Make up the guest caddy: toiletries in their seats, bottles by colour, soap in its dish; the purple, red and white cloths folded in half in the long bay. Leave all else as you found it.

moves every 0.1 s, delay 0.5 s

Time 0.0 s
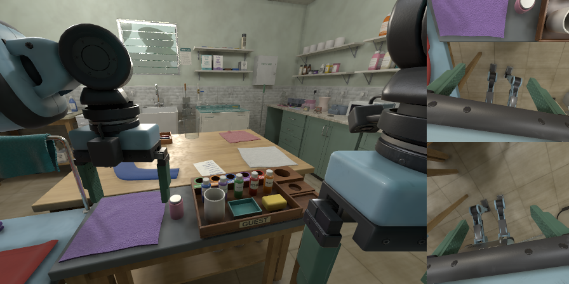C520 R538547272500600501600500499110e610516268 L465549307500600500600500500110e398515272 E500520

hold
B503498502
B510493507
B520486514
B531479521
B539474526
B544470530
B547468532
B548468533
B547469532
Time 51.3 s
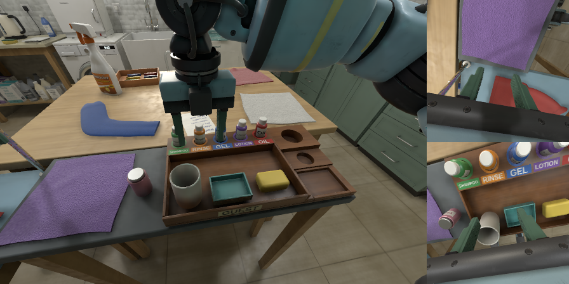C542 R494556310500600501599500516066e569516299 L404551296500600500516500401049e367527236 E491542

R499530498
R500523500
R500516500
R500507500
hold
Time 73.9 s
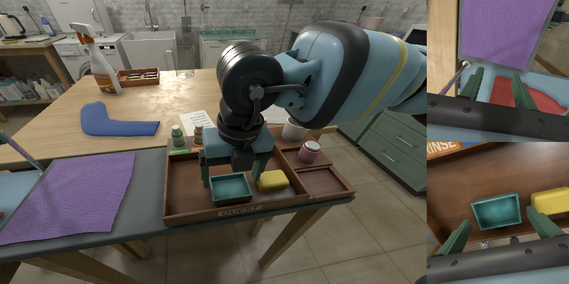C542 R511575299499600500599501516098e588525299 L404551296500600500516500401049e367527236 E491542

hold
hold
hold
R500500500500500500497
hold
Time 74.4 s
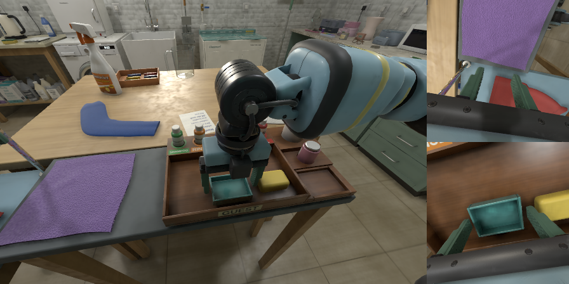C542 R511580299500600499599500516098e587528299 L404551296500600500516500401049e367527236 E491542

R500500500500500500497
hold
R501500500500500500497
hold
R500500500500500500497
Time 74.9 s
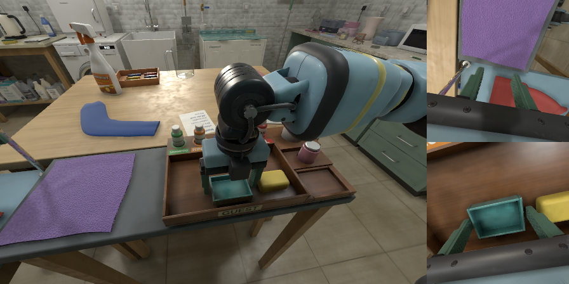C542 R511581299500600499599500516095e587528300 L404551296500600500516500401049e367527236 E491542

hold
R500500500500500500497
hold
R500500500500500500497
hold
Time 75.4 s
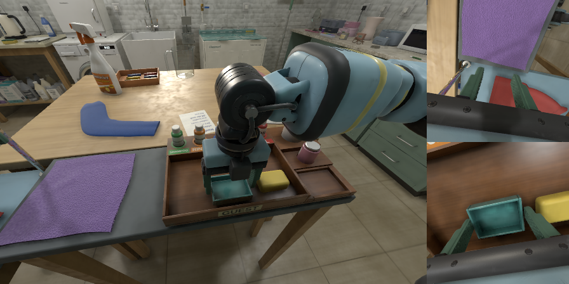C542 R511581299500600499599500516087e587528299 L404551296500600500516500401049e367527236 E491542

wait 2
R500495500
R500488500
R500479500
R502474500501500500500e501485496
R513477501e512487493
R524483503e522494491
R532492503e530500489
R534497503e532504488
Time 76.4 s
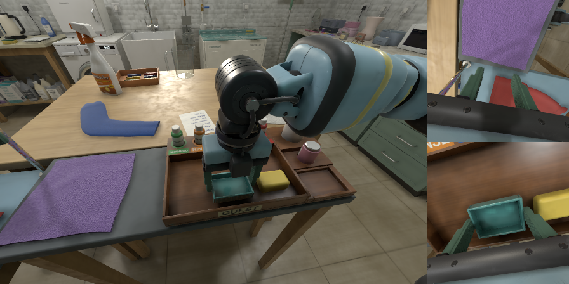C542 R511577299500600499599500516086e587527299 L404551296500600500516500401049e367527236 E491542

R535500503e533505486
R535500504e531506485
R535500503e531505483
R535500503
R535500503
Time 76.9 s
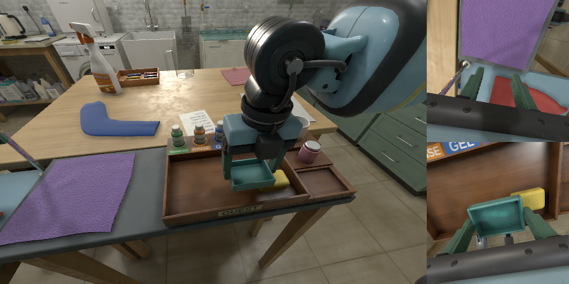C542 R522568300500600500599500516086e596522295 L404550296500600500516500401049e367527236 E491542

R535500504
R535500504
R535499503
R534500503
R533503503e522507477
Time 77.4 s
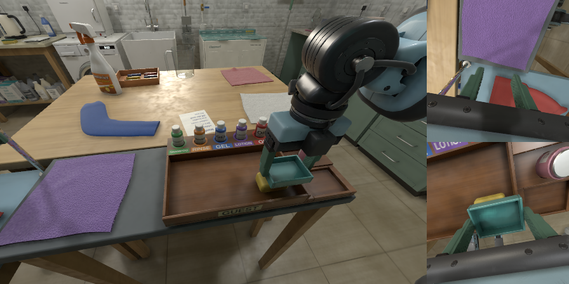C542 R541568302500600500599500516086e613526286 L404550296500600500516500401049e367527236 E491542

R524512502e516506482
R513520501
R505519501
R501514501
R500507500
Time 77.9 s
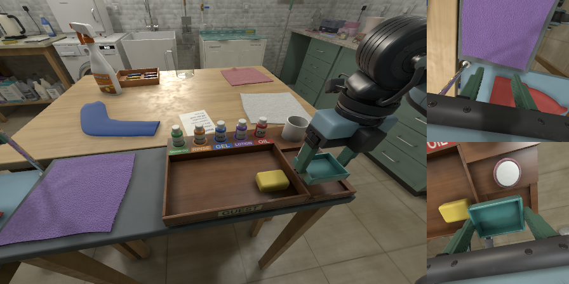C542 R560569303500600500599500516086e627531275 L404551296500600500516500401049e367527236 E491542

hold
hold
hold
R500502499
R500504499
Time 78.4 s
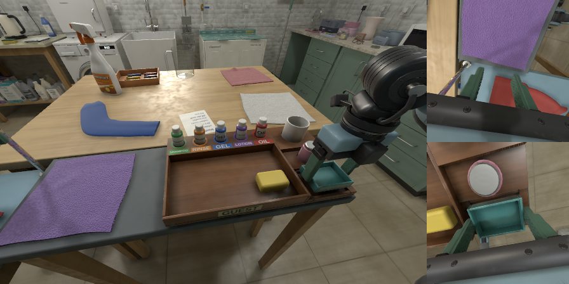C542 R565577304500600500599500516086e632535269 L404551296500600500516500401049e367527236 E491542

R500505499
R500505499
R500505500
R500505500
R500505500
R500504500
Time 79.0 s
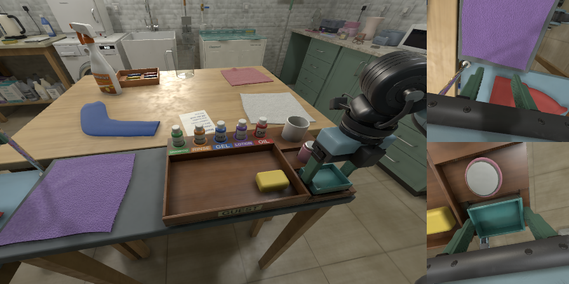C542 R565578303501600500599500516086e632535269 L404551296500600500516500401049e367527236 E491542

R500500500
hold
hold
hold
hold
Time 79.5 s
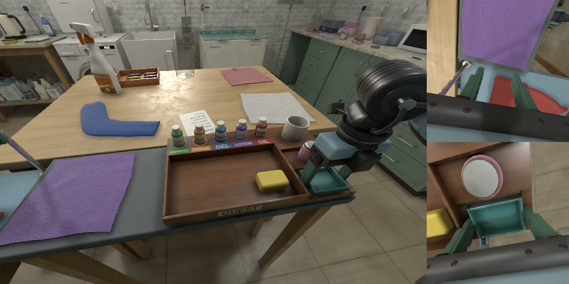C542 R565581303500600500599500516086e633536269 L404551296500600500516500401049e367527236 E491542

hold
R500500500500500500506
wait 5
R500495500
R500490500
R500483500
R499478500501499501497
R491479500
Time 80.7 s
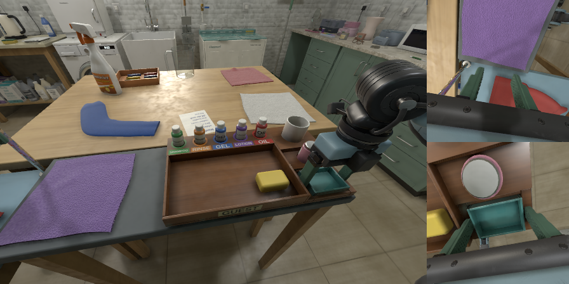C542 R565581303500600500599500516092e633536269 L404551296500600500516500401049e367527236 E491542

R481485500500500500500
R473493500
R471498499499500500497
R470500499e479492520
R470500499500500500497e478490519
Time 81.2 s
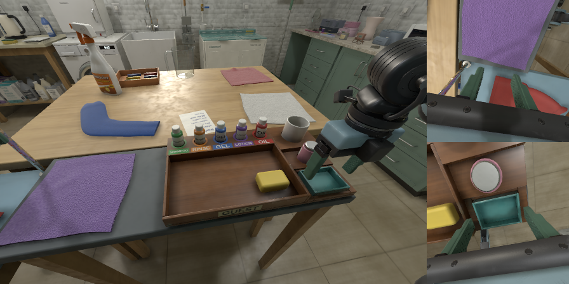C542 R565573303500600501599500517089e632534269 L404551296500600500516500401049e367527236 E491542

R470500499
R470501500500500500497
R472505500
R476510500
R486518500
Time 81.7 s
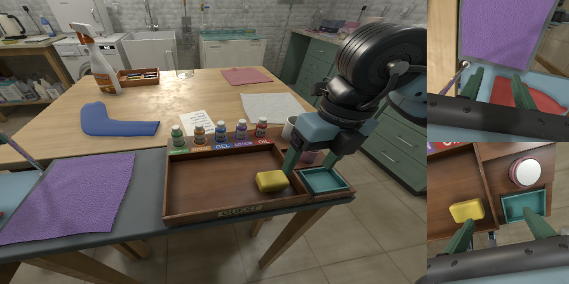C542 R550570303500600500599500517083e623530279 L404551296500600500516500401049e366527236 E491542

R496522499
R500519500e501505500
R501513500e503503499
R500506500
hold
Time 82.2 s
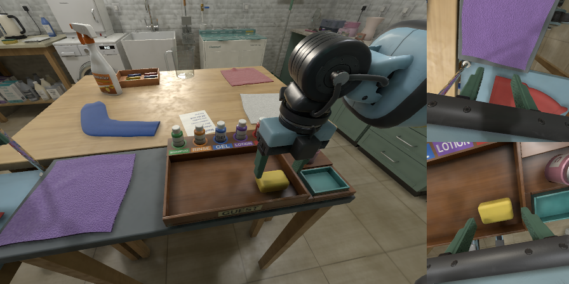C542 R535573303500600500599500516080e611529289 L404551296500600500516500401049e367527236 E491542

hold
R500500500500500500497
hold
hold
hold
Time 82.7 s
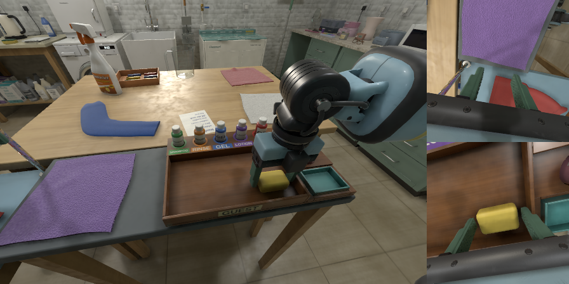C542 R535581303500600500599500516080e610532290 L404551296500600500516500401049e367527236 E491542

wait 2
R500500500500500500497
hold
R500500500500500500497
hold
R500500500500500500497
hold
R500500500500500500497
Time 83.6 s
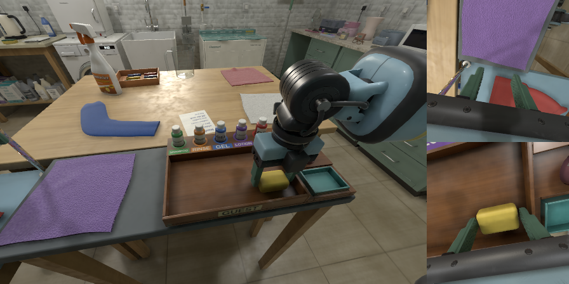C542 R535581303500600500599500516074e610532290 L404551296500600500516500401049e367527236 E491542

hold
R500500500500500500497
hold
hold
hold
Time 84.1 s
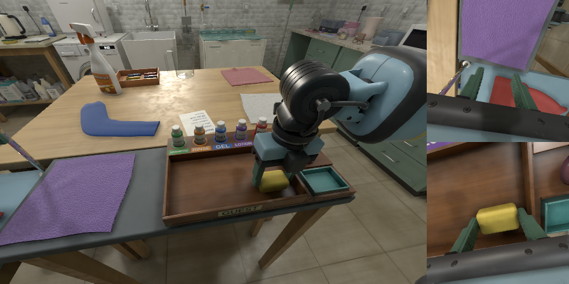C542 R535581303500600500599500516066e610532290 L404551296500600500516500401049e367527236 E491542

R500495500
R500490500
R500483500
R501478500
R508478500
R517482500
R524490500500501500500
R528497501
R530500501e524504481
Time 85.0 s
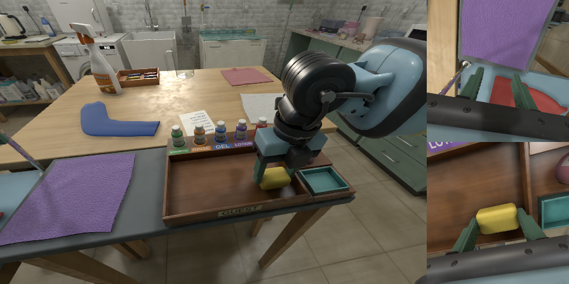C542 R535577303500600500599500516066e610530289 L404551296500600500516500401049e367527236 E491542

R530500500e523503480
R530500500e522506480
R530501501e520506480
R529503501
R526507500
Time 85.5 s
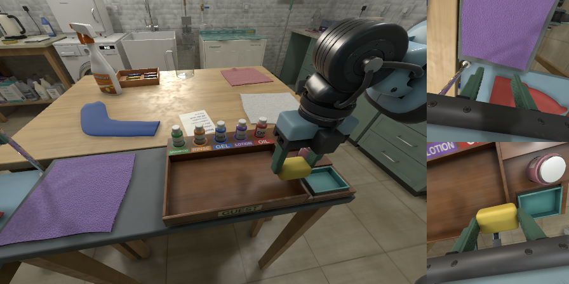C542 R545569303500600500599500516066e618529284 L404551296500600500516500401049e366527236 E491542

R516515500
R506520500
R501518500
R500512500
R500506500
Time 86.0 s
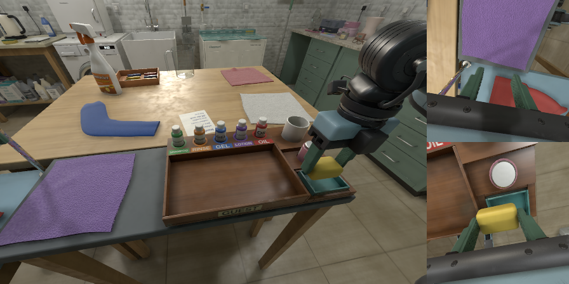C542 R561570303500600500599500516066e629532273 L404551296500600500516500401049e366527236 E491542

hold
hold
hold
R500500500500500500510
hold
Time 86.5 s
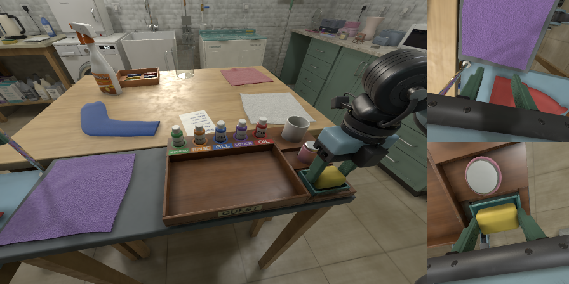C542 R565578303500600500599500516066e633536269 L404551296500600500516500401049e367527236 E491542

hold
hold
hold
hold
R500494500 L500501500
R500486500 L500502500
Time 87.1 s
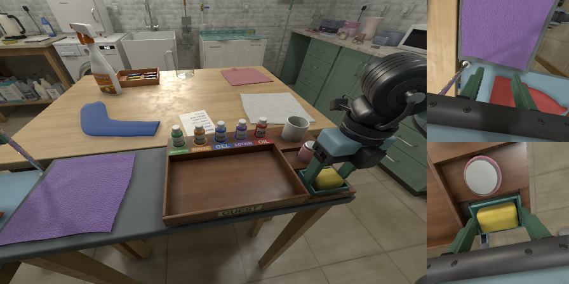C542 R565579303500600500599500516076e633536269 L404551296500600500516500401049e367527236 E491542

R499475500 L500505501
R496468500e495485504 L499507501
R487470500 L499509501
R478476501500502500497 L499510501
R479487501500508500500 L500508501
R484496500500514500500 L500505500
R479500500500517500500 L500502500
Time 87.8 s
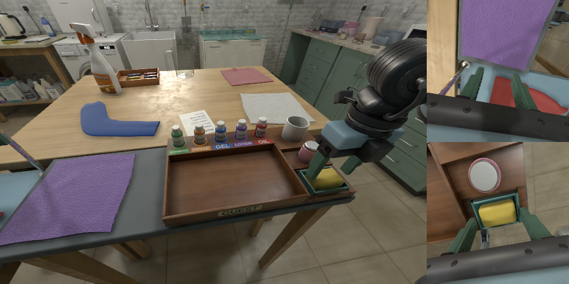C542 R565573303500600500599500516076e632535270 L404552296500600500516500401049e366528236 E491542

R469501501500517500497 L500502500
R464501502500516500500e474488520 L499503500
R464501501500517500497 L499504500
R464501501500517501500 L500503500
R464501501500517501497 L501503500500500500497
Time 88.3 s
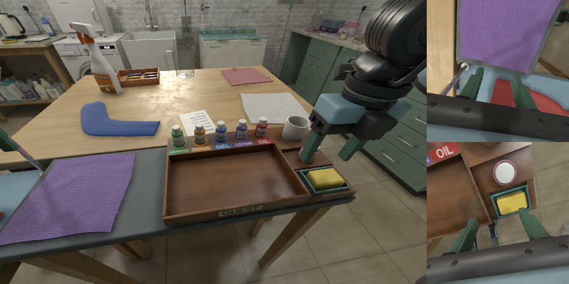C542 R557562303500600500600500504073e625528276 L403556297500600500516500401049e366529236 E491542

R464501501500517500500 L500503501
R464501501500517500497e469490514 L499503501
R464501501500517500500e468489512 L499503500
R464500501500516500497e469489510 L500503500
R464501501500516501500 L500503500
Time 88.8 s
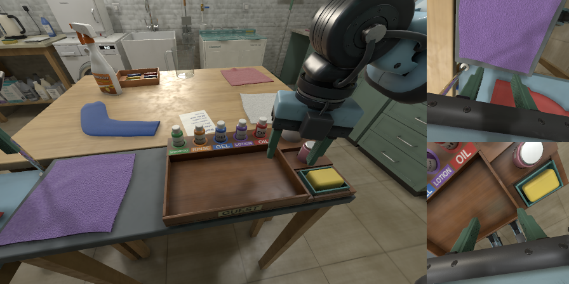C542 R538563304500600500596500473067e611523287 L403557297500600500516500401049e366530235 E491542

R464501501500517501497 L500504500
R465501501500517500500 L500504500
R464501501500517500500 L500503500
R464501501500516500500 L500503500
R464501501500516500497 L500504500
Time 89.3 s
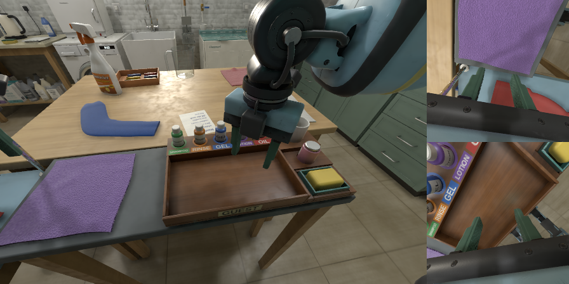C542 R518563305500600500583500444058e594517294 L403559297500600500516500401046e365531235 E491542

R464501501500517501500e465494500 L500504500
R464501501500517501497e467494498 L500504500
R464500501500517500500 L500504500
R464501501500516500496 L500505500
R466501501500515500500 L499504500
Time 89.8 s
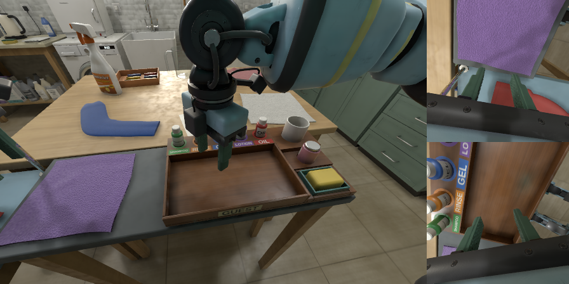C542 R499563306500600500561500421055e575514298 L403561297500600500516500401046e365532235 E491542

R470501501501514500500 L499503500
R478501501501511500500 L500502500
R485500500500507501500 L500502500
R493500500500503501500
hold
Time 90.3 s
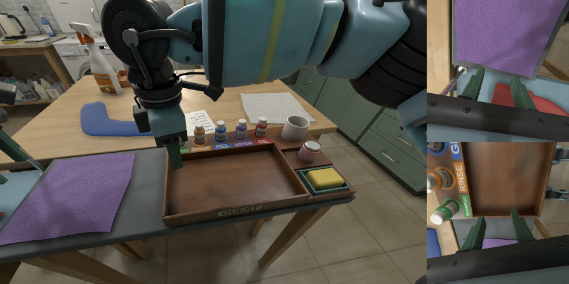C542 R479564306500600500533500406045e555512297 L403563297500600500516500401046e365532235 E491542

hold
R500500500
hold
L502500501 B500501500
L504500501 B500503500
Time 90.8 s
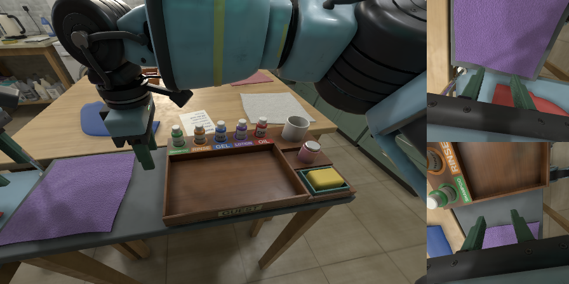C542 R468564307500600500516500401045e544513295 L403564297500600500516500401046e365533234 E491542

L505500501 B500505500
L506500501 B500507500
L509500501 B500509500
L511500502 B500511500
L512500502 B500513500
L513500502 B500514500
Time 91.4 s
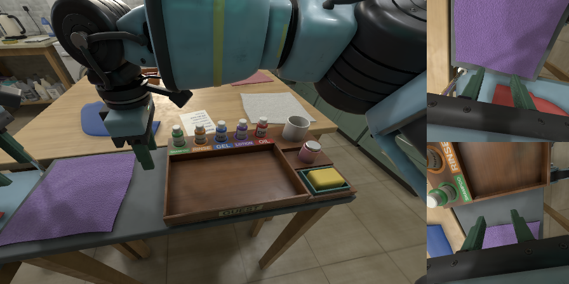C542 R468564307499600500517500401045e544513295 L404564297500600500516500401046e365533235 E491542

L514501502e504494506 B500515500
L515500502e505495508 B500515500
L516499502e506497510 B500515500
L516501503 B500516500
L515500503 B500516500
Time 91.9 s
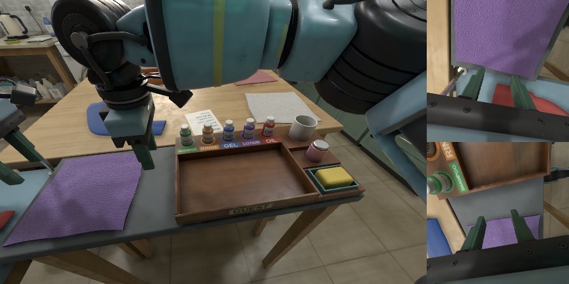C542 R468564307499600500517500401045e545513295 L409564298500600500516500401046e367532238 E491542

L514500502 B500515500
L514500502 B500514500
L514500502 B500513500
L512500502 B500512500
L510500502 B500511500
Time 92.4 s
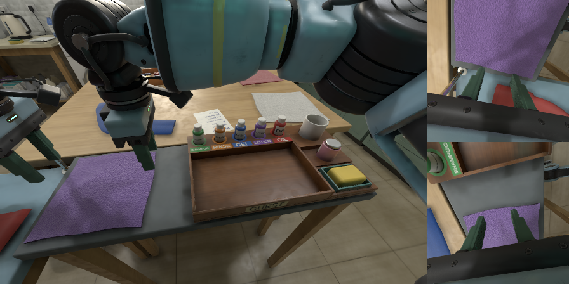C542 R468564307500600500517500401045e545513295 L418565300500600500516500401046e370531243 E491542

L508500501 B500509500
L506500501 B500507500
L505500501 B500505500
L503500500
L501500500
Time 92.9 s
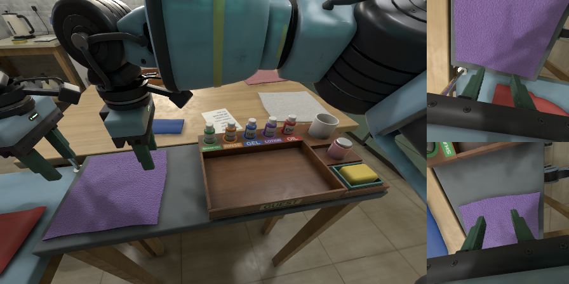C542 R468564307500600500517500401045e545513295 L425565301500600500516500401046e373530248 E491542

hold
hold
L500500500
hold
hold
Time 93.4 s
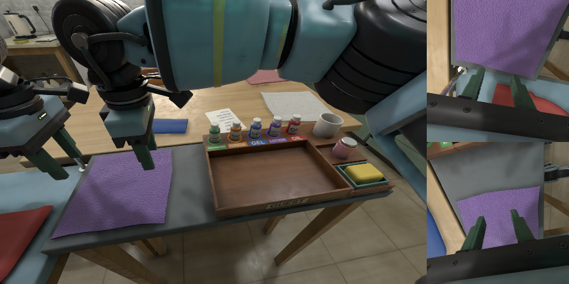C542 R468564307500600500517500401045e544513295 L428565301500600500516500401046e374530250 E491542

R500504500 L500504500
R500509500 L500508500
R500515500 L500515500
R500519501 L500520500
R501523501 L500523500
R501525500 L500524500
R500524501500501500500 L500523499
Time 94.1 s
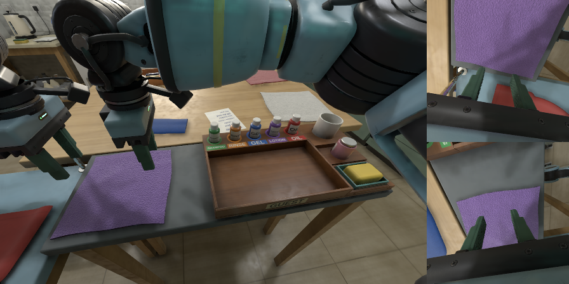C542 R468565307500600500517500401045e544513295 L428565301500600500516500401046e374530250 E491542

R500522501 L499521499
R500516500 L500516500
R500510500 L500511500
R500505500 L500505500
hold
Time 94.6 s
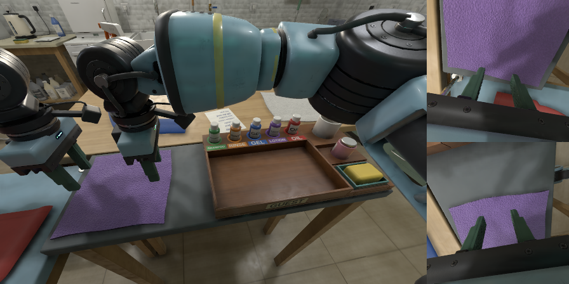C542 R469576307500600500517500401045e545518297 L428576301500600500516500401046e373535249 E491542

hold
hold
L500501500
R500502500 L500502500
R500503500 L500503500
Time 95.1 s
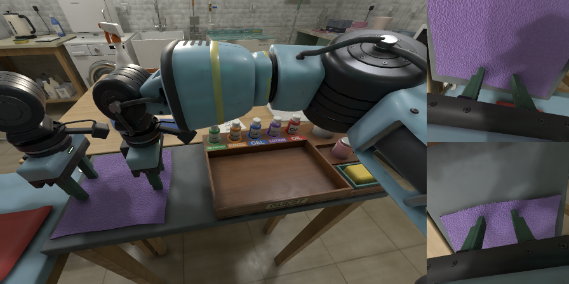C542 R468583307500600500516500401045e545522298 L428583301500600500516500401046e372539249 E491542

R500504500 L500503500500500500497
R500503500500500500497 L500504500500500500509
R500504500499500500509
R500504500499500500504 L500503500500500500495
hold
L500503500499500500497
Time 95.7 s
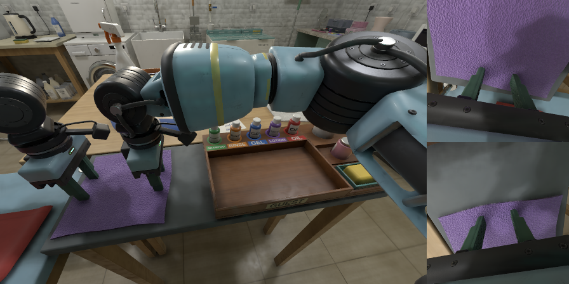C542 R468584307500600500516500401045e545522299 L428584301500600500516500401046e372539249 E491542

hold
R500503500500500499504 L500503500500501500496
hold
L500504500499500500497
hold
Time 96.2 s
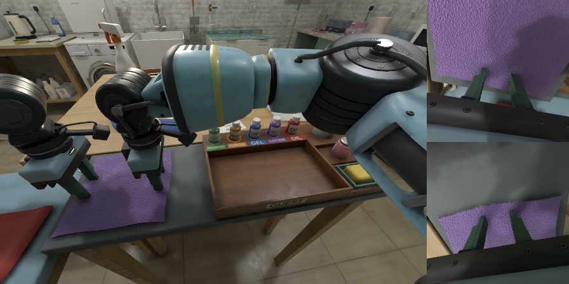C542 R468585307499600500516500401040e545523299 L427584301500600501516500401037e372539249 E491542

R500504500499500500504 L500503500500500500496
L500503500500500500500
L500503499499500500497
R500503500
R500503500500500500504 L500504500500500500496
